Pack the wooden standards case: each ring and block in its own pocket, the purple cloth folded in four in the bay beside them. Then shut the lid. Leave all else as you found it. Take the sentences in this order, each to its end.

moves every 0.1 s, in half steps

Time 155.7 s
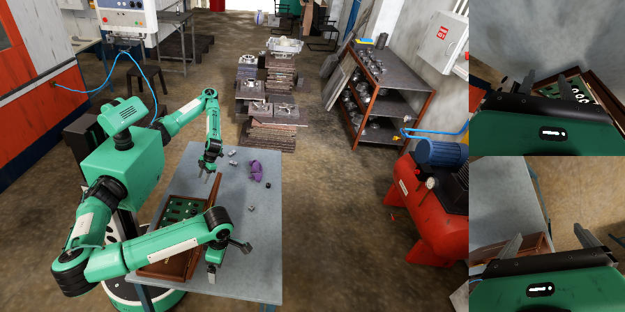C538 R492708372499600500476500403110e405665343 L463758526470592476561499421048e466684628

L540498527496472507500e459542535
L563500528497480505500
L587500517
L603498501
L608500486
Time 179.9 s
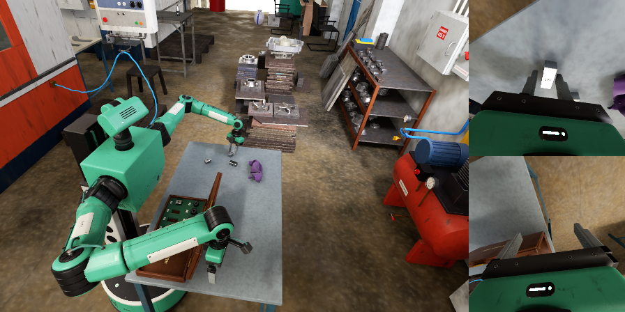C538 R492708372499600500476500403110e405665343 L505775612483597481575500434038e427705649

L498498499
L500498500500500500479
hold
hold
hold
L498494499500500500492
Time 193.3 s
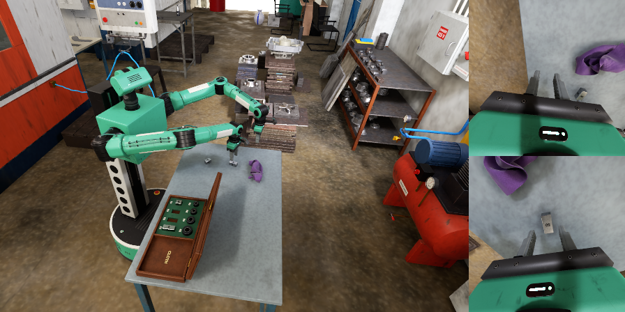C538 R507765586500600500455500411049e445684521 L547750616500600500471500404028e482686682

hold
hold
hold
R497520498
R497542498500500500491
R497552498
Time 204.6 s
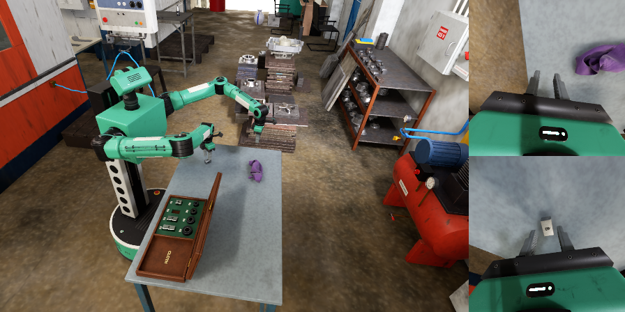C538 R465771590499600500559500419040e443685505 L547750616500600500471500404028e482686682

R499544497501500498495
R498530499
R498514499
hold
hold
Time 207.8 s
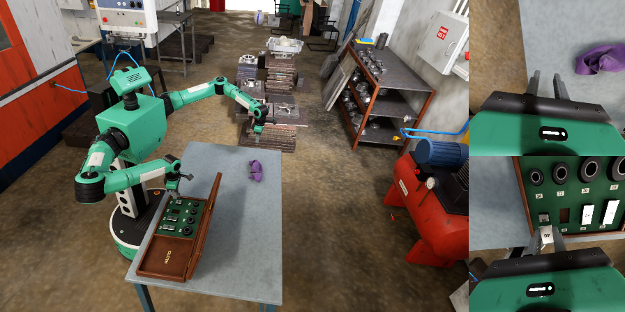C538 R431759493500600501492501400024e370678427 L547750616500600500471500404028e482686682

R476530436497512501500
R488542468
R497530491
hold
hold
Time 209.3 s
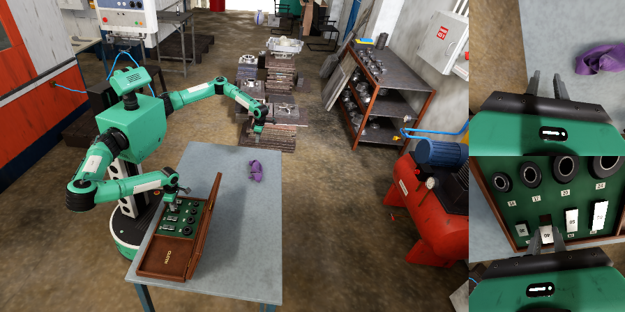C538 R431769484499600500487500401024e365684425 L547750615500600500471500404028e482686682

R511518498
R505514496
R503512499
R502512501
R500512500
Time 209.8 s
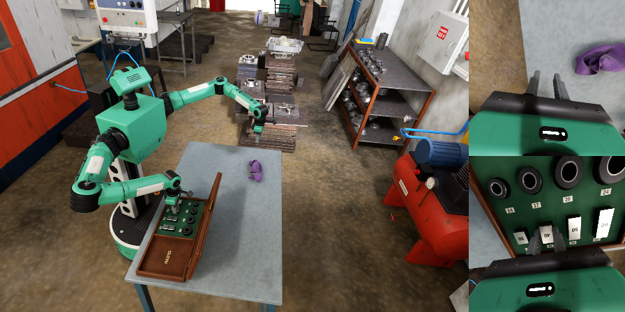C538 R432773483499600500487500401024e368685425 L547750615500600500471500404028e482686682

R498510499e506500502
R497506501501502498510e505498503
R497502501500502500505
R498498499500500500500 L498498496
R498480499 L492502480499498494500
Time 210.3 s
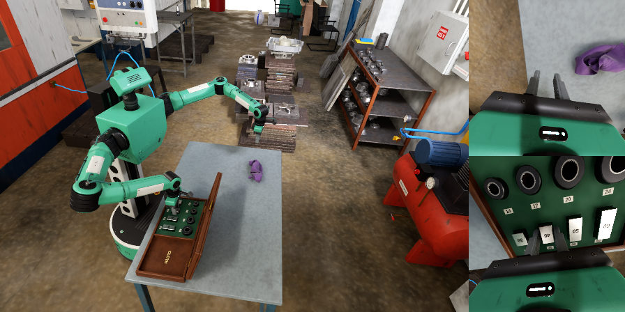C538 R432774483500600500486500401029e368685425 L546751615500600500471500404028e482686682

R499454502 L483508460496494488500
R505430511500504500500 L475514437495490479500e505494489
R511420519500508500500 L470520422493488474503
R519436529500520500500 L468520411495488472500
R524460536500530500503 L468522408495486472500
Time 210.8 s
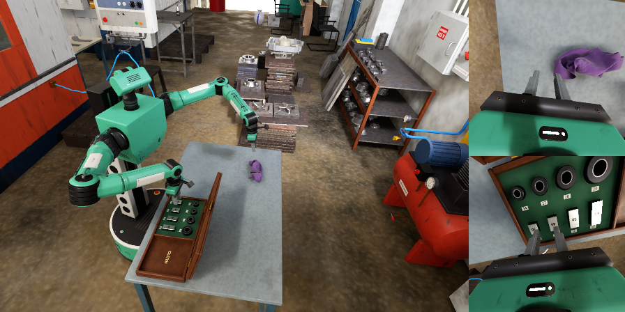C538 R435758488500600500476500403029e369679426 L540755596521598497481501402031e483686679

R530472542500536500500e553472521 L467522406493486471500e522496450
R532476546500538500500e559468527 L466522407493486471500
R531478550500538500500 L465520409496488471500
R531478550501536498500 L465520412497486472500
R533478548501536498500 L466518410497486472500
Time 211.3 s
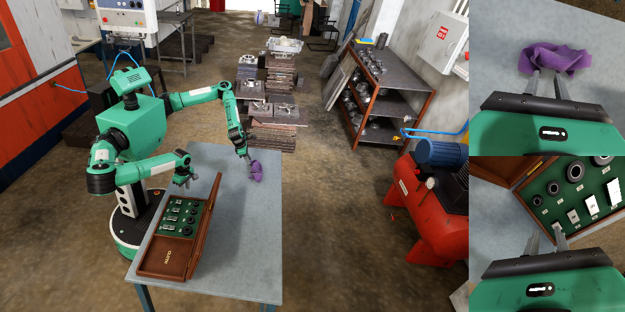C538 R444752500500600500445500416032e383672433 L531762572546589498494501400031e490685663

R533478548500536500500 L466518410498486470503e523506397
R533478548500536500500 L466522414498486470500e519510390
R533478548501536498500 L469528424497488472500e514522394
R533478548501536498500 L479536449499492483500e508528423
R533478548501536498503 L488538478500498493500e505530457
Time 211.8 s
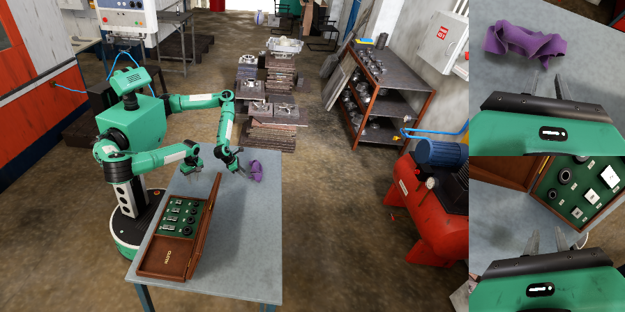C538 R454747512500600500421500439032e396666443 L524769553564577503504500400034e494689637

R533478551500536500500 L494524494e502518482
R533478548500536500500 L497508501
R525482538501530498500
R517486528501520498500
R509492516500510500500
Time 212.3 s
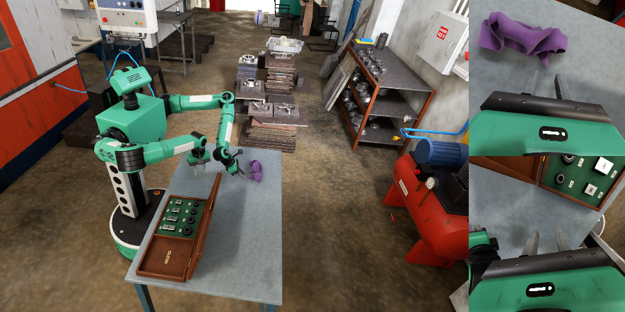C538 R461743522500600500408500462035e406661452 L524772553564577502503500400034e494691636

hold
hold
hold
hold
L499498502
R497498501 L501498503
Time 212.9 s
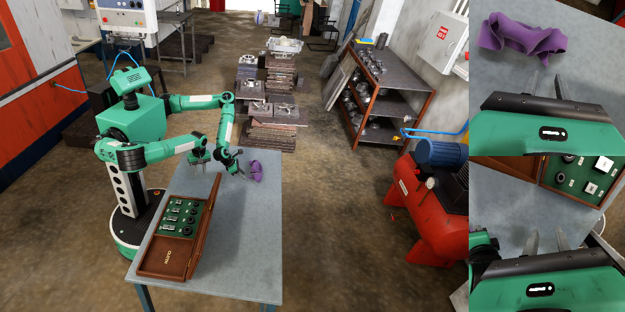C538 R461743522500600500407500462035e406661452 L524772553564577502503500400034e494691636

hold
L499498502
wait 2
L502502501499494504497
L503504502498490511493
L509508501497486515500
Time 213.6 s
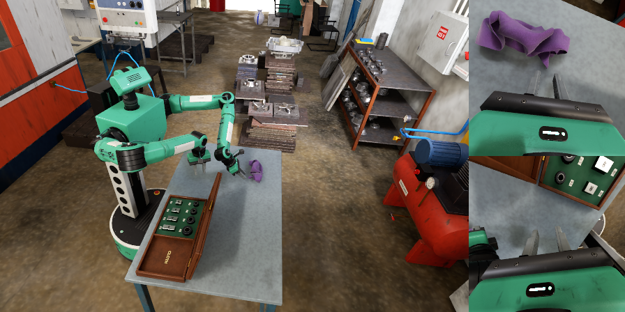C538 R461743522500600500407500462035e406661452 L525772553561579504507500400027e494692636

L513510502497482519496
L512512501497480522500
L511510502498480521500
L511510502497486515500
L512508503499492509500
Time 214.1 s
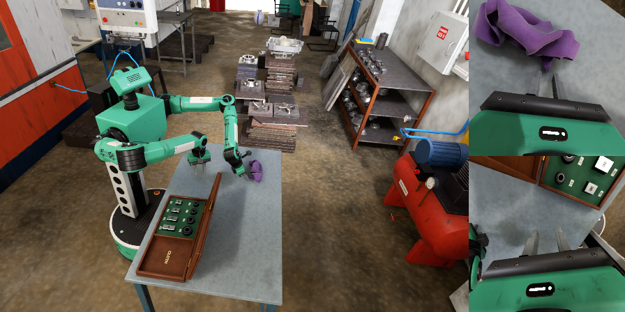C538 R461743522500600500407500462035e406661452 L529776553546588511523500403023e494696634

R497498501 L518506505
L518506505
L511504505
L505502503
hold
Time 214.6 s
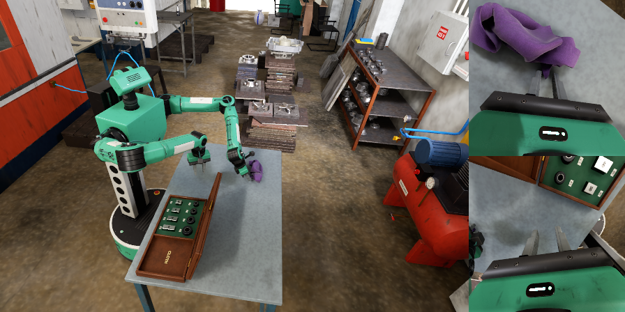C538 R461742522500600500407500462035e406661452 L532777554544589511524500403023e494697634

hold
L501502503500500500476
hold
hold
hold
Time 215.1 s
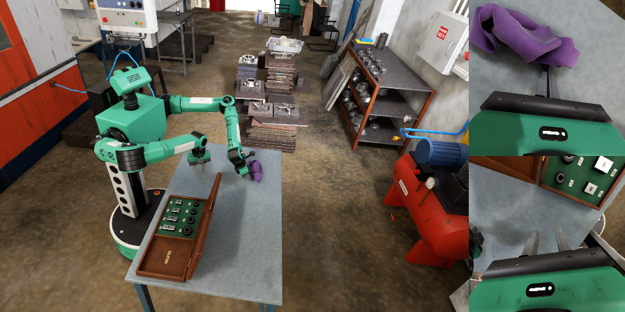C538 R461743522500600500407500462035e406661452 L532777554544589511524500403001e494697635

hold
hold
L498498503498494506500
L495494504497490512500e499498497
Re500500500 L496486502494488520500
L494476501492486523500
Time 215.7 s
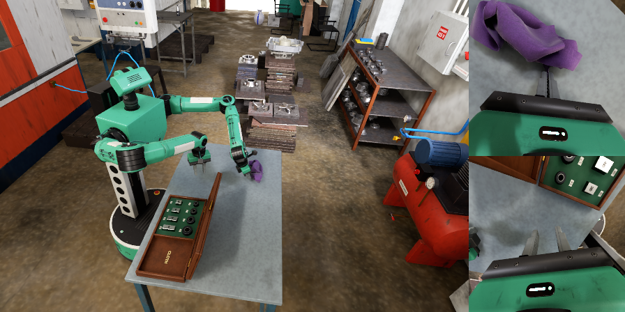C538 R461742522500600500407500462035e406661452 L532775554533594511531500405001e494697635

L493466503489482527500
L491462503490480529500
L489452505487480530500
L487444508487480527500
L487432515488478521500
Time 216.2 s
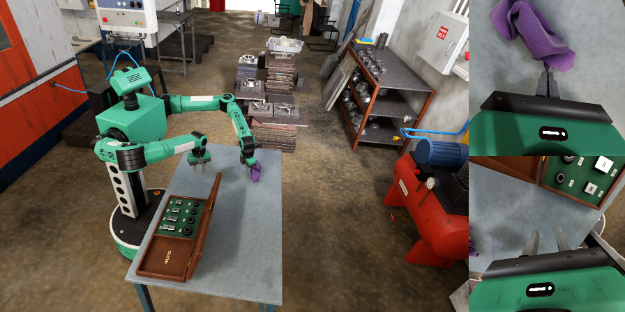C538 R461743522500600500407499462035e406660453 L529763556507600503548500412001e494696640

L483424518492478516500
L479416524495476511500e494466530
R499500502503500499500 L473416530497476505500e493460532
R501502510508502503500 L468414537499476502500e489458541
R503502521514506504497 L462416542499478502500e488462543
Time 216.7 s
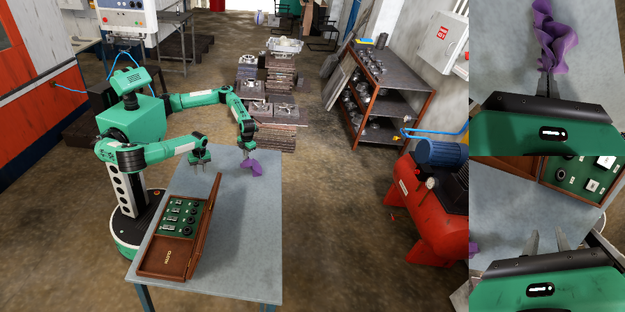C538 R461743524498600504407500463035e406662452 L523742563501600500565499424001e492687650

R507504533523510508500 L457416546502478501500e485462548
R508508542529510510500 L452416550502478501500e483464547
R512508544534512511500 L448416552500478500500e479464553
R510508546534512511500 L446418555500478500500
R512506547535512509500 L442418558502476501500
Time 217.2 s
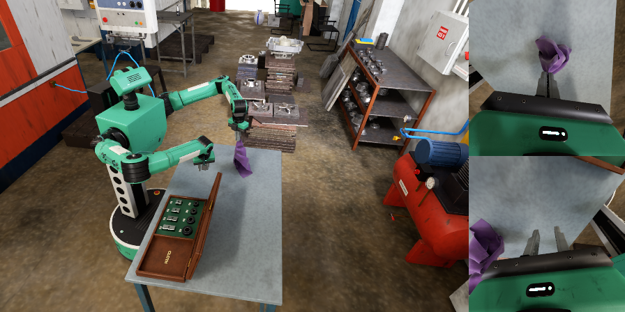C538 R464745535491595531404500473032e409672450 L510720577501600500579499439001e487677665

R512506547535512509500 L439420558502476501500
R510504546536512507500 L439420558502478501500
R512504544536512507497e507554490 L441420559500478500500
R513504545536512507500 L443424556500478500500
R514504548535512505500 L445428553500478500500e462460542
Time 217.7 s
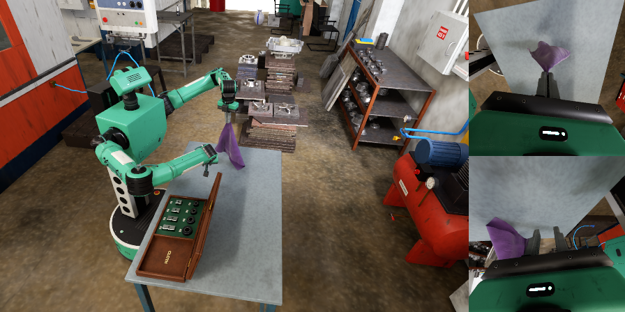C538 R468746547490579561401499484029e411686447 L495700593501600499590499456001e479670680

R513504545535512505500 L450434546502478501500e454446539
R513502542535512505500 L455440542502478501500e451444534
R514502543537512503500 L461448536502478501500e454452529
R514500543537512503497 L468458529500478500500e460460524
R515500542536512500500 L474466524500478500500e466466518
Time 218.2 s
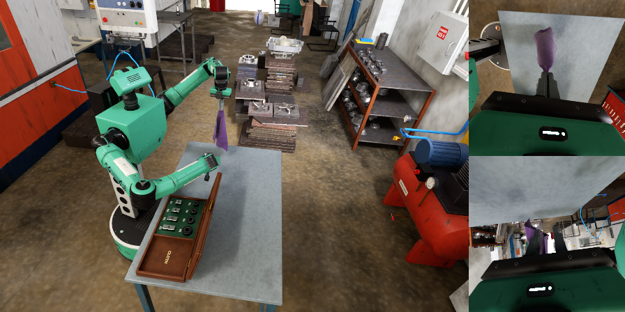C538 R473747559495555584400499495026e412703446 L485687603500600500597500475001e466657689

R515502542536512500500 L478474519500480500500e469470513
R515502542536512500500 L485490512500484500500e477478509
R515500542536512500500 L490508508500488500500e486488507
R517500540536512497500 L495528504
R516500537536512497500 L496544502
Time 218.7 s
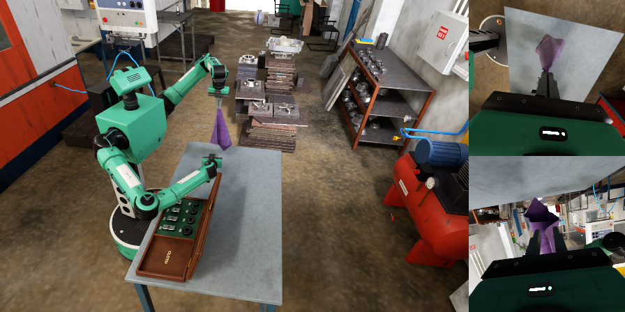C538 R477748570506525597400500506026e411725449 L483689605500600500599500486001e461653693

R512500529530510498500 L497546498
R507500522520508499500 L497534498
R502498511511504498500 L497516498
L497504501
hold
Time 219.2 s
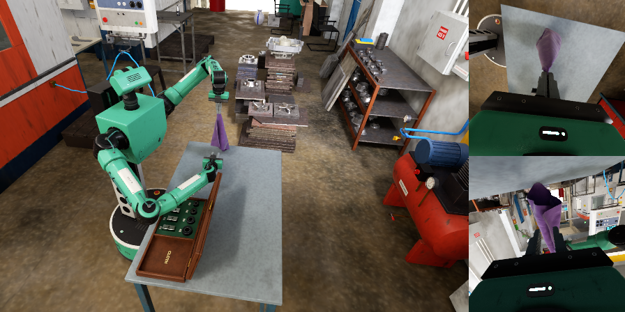C538 R479748574510512599401500510026e409739453 L483696605500600500599500486001e462656694

hold
hold
hold
L495498497
hold
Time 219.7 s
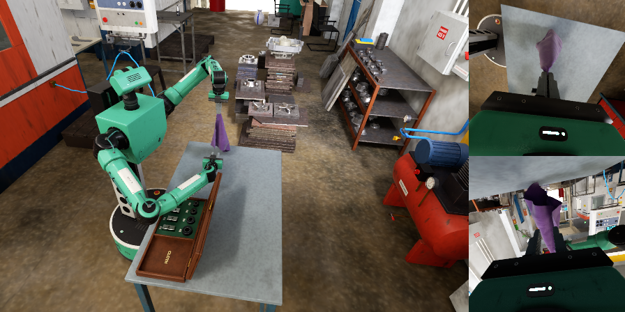C538 R479748574510512599401500510026e409739453 L482696605500600500599500486001e462656694

hold
hold
hold
hold
hold
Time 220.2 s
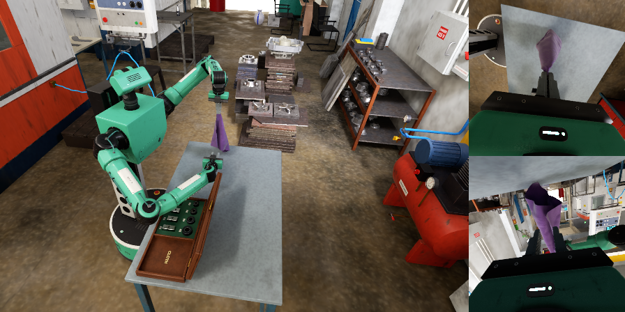C538 R479748574510512599401500510026e409739453 L482696605500600500599500486001e462656694

hold
hold
hold
hold
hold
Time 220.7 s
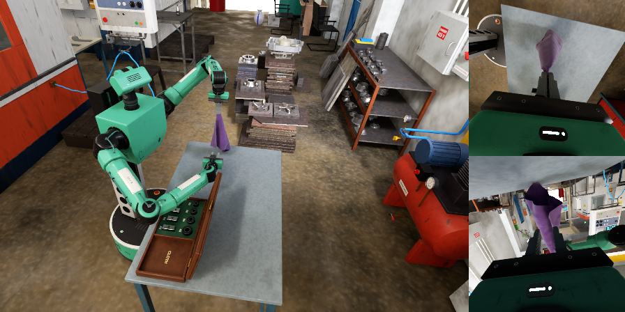C538 R479748574510512599401500510026e409739453 L482696605500600500599500486001e462656694

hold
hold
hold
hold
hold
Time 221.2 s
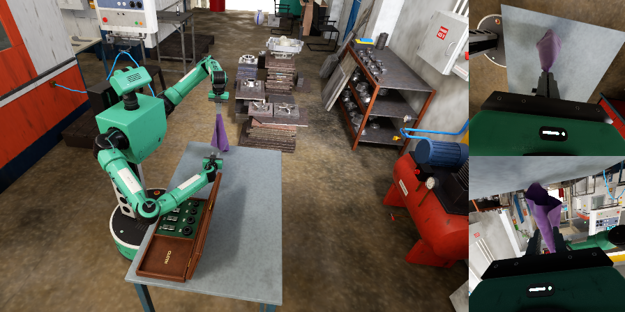C538 R479748574510512599401500510026e409739453 L482696605500600500599500486001e462656694

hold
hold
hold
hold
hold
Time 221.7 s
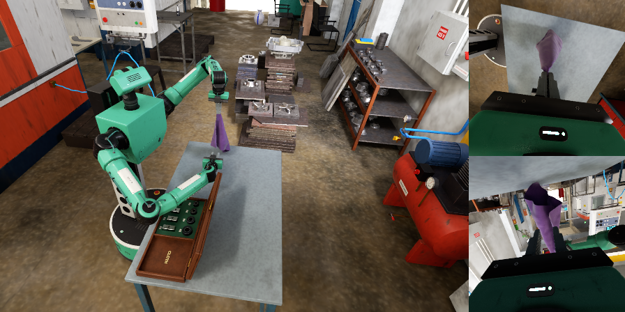C538 R479748574510512599401500510026e409739453 L482696605500600500599500486001e462656694

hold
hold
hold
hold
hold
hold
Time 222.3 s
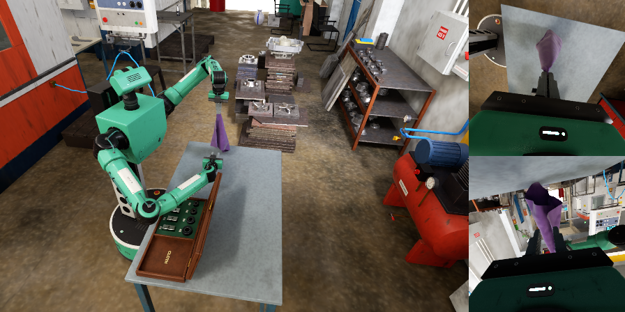C538 R479748574510512599401500510026e409739453 L482696605500600500599500486001e462656694

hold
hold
R497498501e509476497
Re518446491
Re521434490
Re521436495
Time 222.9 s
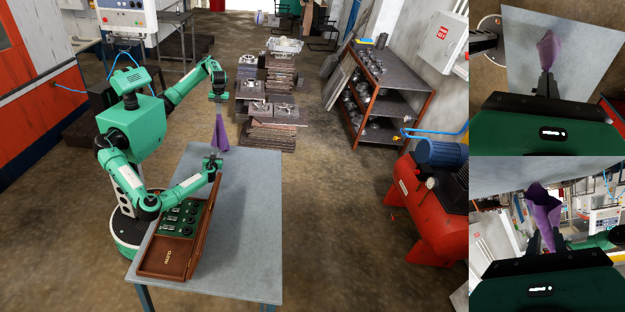C538 R479748574510512599401500510026e412730451 L482696605500600500599500486001e462656694

Re522438500
Re521436502
Re519434503
Re522434510
Re519436511
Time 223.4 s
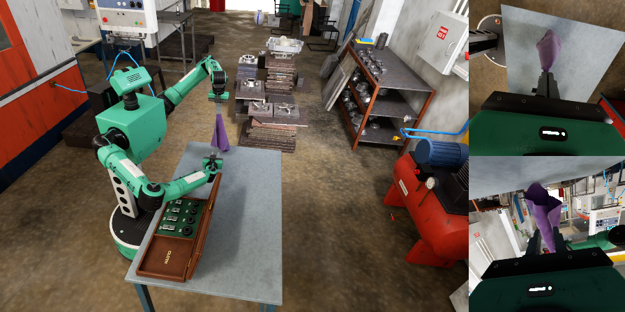C538 R479748574510512599401500510026e417712452 L482696605500600500599500486001e462656694

Re520440516
Re520438521 Le502498497
R497498501e524434526 Le501500498
Re522432529
Re525430538
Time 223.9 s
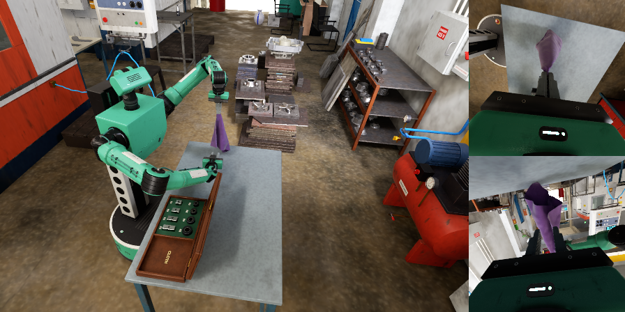C538 R479748574510512599401500510026e423695457 L482696605500600500599500486001e462656694

Re524434543
hold
Re507482514
hold
hold
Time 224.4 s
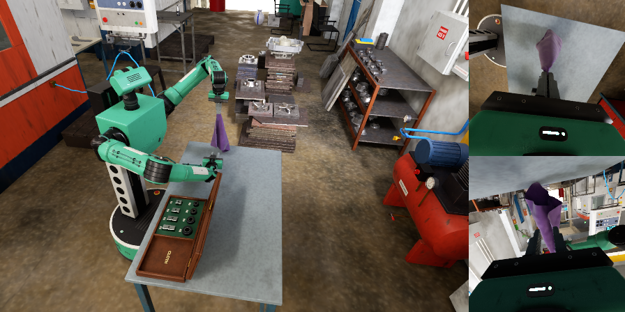C538 R479748574510512599401500511026e426685462 L482696605500600500599500486001e462656694

hold
hold
R499498512500492500500e509508511
R502498523500484500500e521514526
R501500534500478500500e532508546
R499500540500476500500e538502559
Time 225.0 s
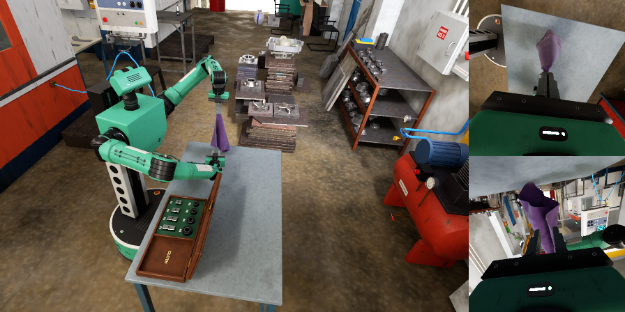C538 R480748580498512599400500498026e429687467 L482696605500600500599500486001e462656694

R500502546500484500500
R500502546
R496502545500498500500
R494502544
R494504544
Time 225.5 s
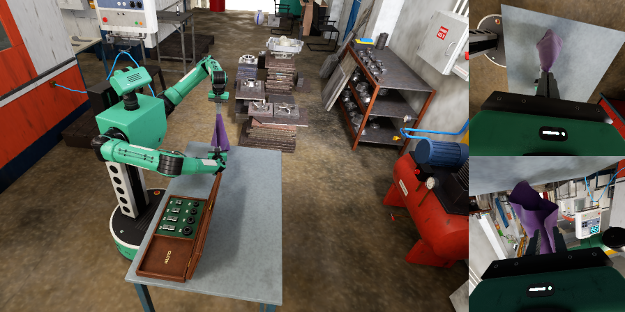C538 R480749592492512599400500492026e435689477 L482696605500600500599500486001e462656694

R496504538e514512526
R496500524e508502517
hold
hold
hold
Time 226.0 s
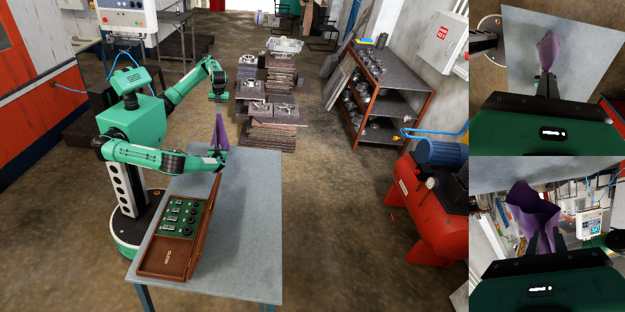C538 R480750596493512599400500493026e437690481 L482696605500600500599500486001e462656694

hold
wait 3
R498498499500500500474
hold
hold
hold
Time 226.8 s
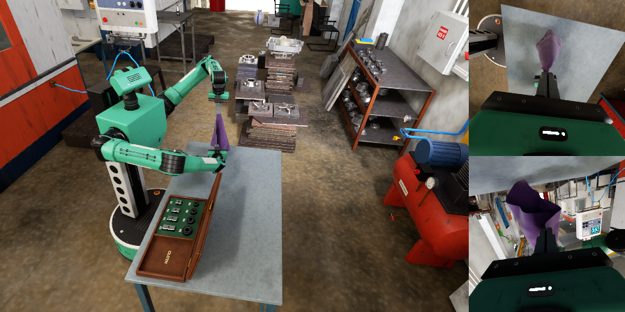C538 R480750596493512599400499493002e437690481 L482696605500600500599500486001e462656694

hold
hold
R496492492494502498500 L498500499497498501500
R497486483485504497500 L499504497494498501500
R498478474475504498500 L499508497490500501500
R500472468468504498500 L499510497487500501500
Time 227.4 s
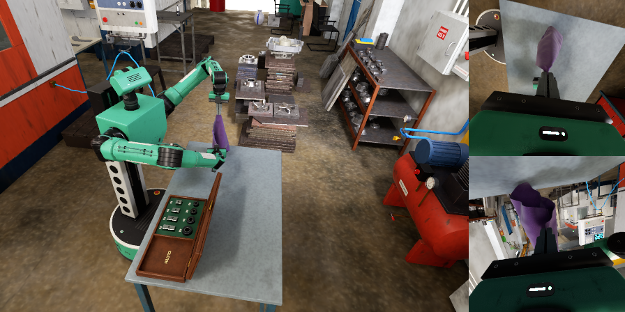C538 R480747592495525597400500495002e435681480 L483697605499600495599500486001e462658696

R499468466465504498500e474380528 L501510498484500502500
R497468464464504500500e470382538 L501510498484500502500
R498468463462504499500e467396538 L501512498484500502500
R500470461463506497500e463408533 L502512497484500502500
R500468461465506498500e461414536 L502512497484500502500
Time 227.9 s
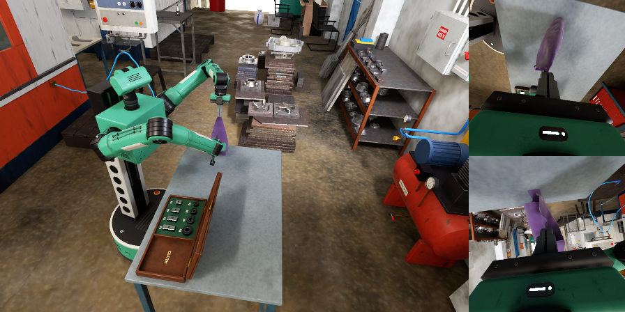C538 R480739583500555583400500500002e426652488 L484701604497598480599500486001e460665702

R498468460466506501500e461420544 L501510498484500502500
R497466462464504500500e459424550 L503510499484498502500
R497466462464504500500e459430554 L504510498484498502500
R498466460463506502500e459438557 L502512497484500502500
R499466458463506502500e460446555 L501512498484500502500
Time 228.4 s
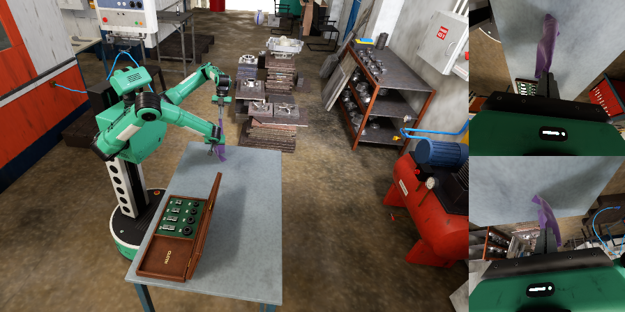C538 R480730572502579561400500504002e415632500 L485704604495594466599500486001e458672707

R499466458463506502500e462452556 L501510498484500502500
R497466457466504501500e466460554 L501510498484500502500
R497464457464504503500e467466553 L502510497484500502500
R497464457464506503500e472474549 L502510497484500502500
R496464459464506503500e474478545 L502510497484500502500
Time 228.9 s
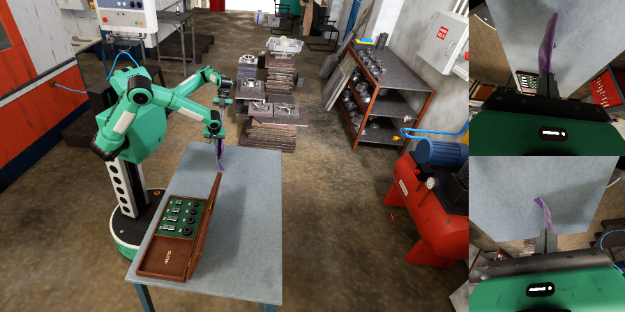C538 R480722561503595532400500509002e405621514 L487708604494588453599500486001e456679712

R496464459464506503500e479482542 L501510498484500502500
R497462457464506503500e484488538 L501510498484498502500
R496464459466506504500e489492534 L501510498486498503500
R496470466472504503500e495496526 L501508498489500502500
R496478473479502503500e499500519 L501504498492500502500
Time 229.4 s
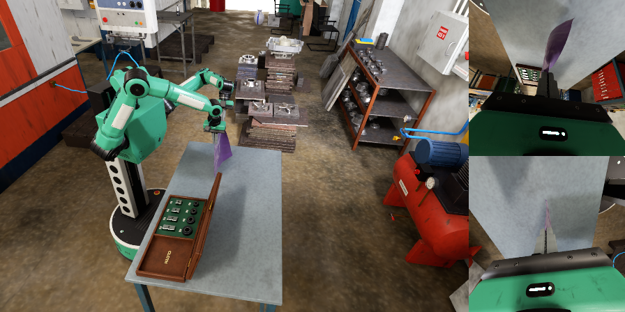C538 R480713552501600503401500513002e400617522 L488710604492582443599500486001e453685716

R496486485489502502500e502502511 L499500497496500499500
hold
L496498499
hold
L497498501
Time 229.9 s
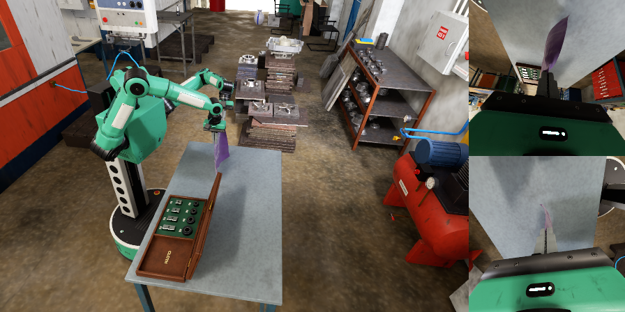C538 R480712551500600500401500514002e399617523 L488711603492581442599500486001e452686717

hold
hold
hold
hold
hold
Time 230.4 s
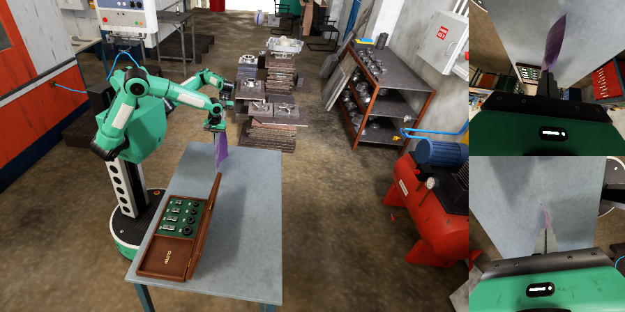C538 R480712551500600500401500514002e399617523 L488711604492581442599500486001e452686717

hold
hold
hold
hold
hold
